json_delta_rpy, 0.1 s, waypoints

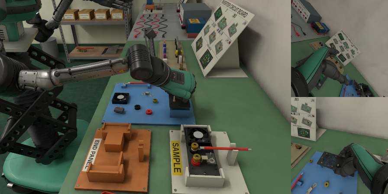R 538 -439 62, 19 53 -82, 94 -34 0, 26, tips 15 18 124, 16 76 125, 6 44 67, -10 41 59, -22 40 54. L 448 10 267, 41 -88 -21, -88 -45 13, 96, tips 15 12 123, 21 -106 124, 4 -106 125, -13 -107 122, -28 -104 102. Camera 301 -926 399, 21 80 -56, 96 -27 -3

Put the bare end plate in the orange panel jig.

{"right": {"position": {"x": -33.9, "y": -20.8, "z": 44.9}, "rotation": {"roll": -0.5, "pitch": 0.0, "yaw": 0.1}, "grip": 0.12, "thumb": {"thumb_x": 1.0, "thumb_y": 16.6, "thumb_z": -3.4}, "index": {"index_x": 1.5, "index_y": -16.5, "index_z": -3.4}, "middle": {"middle_x": 0.0, "middle_y": 1.0, "middle_z": -2.2}, "ring": {"ring_x": -1.0, "ring_y": 0.8, "ring_z": -1.9}, "little": {"little_x": 0.3, "little_y": 0.0, "little_z": -0.1}}, "left": {"position": {"x": -0.7, "y": 0.5, "z": 0.7}}}
